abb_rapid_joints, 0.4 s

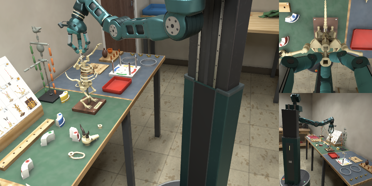R joints 86 70 48 43 -109 111, 188 -580 1117, 0 0 -100, -100 -1 0, 16, tips 0 -16 152, 14 8 152, -14 8 153. Torso joints 705. Base. Camera 753 608 1592, -53 -68 -50, -77 63 -4
MoveAbsJ [86.4,70.1,47.6,42.9,-108.7,110.8], vmax, fine, tool0;
g_MoveTo 15.7;
Set_thumb [0.0,-15.6,152.1];
Set_index [14.1,8.1,152.1];
Set_middle [-14.4,8.3,152.6];
Set_torso [705.0];
Set_base [0.0,0.0,0.0];

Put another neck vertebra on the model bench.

MoveAbsJ [88.9,60.7,71.6,44.6,-112.9,127.5], vmax, fine, tool0;
g_MoveTo 1.3;
Set_thumb [0.0,-8.7,149.0];
Set_index [4.9,2.8,147.0];
Set_middle [-3.5,1.2,146.7];
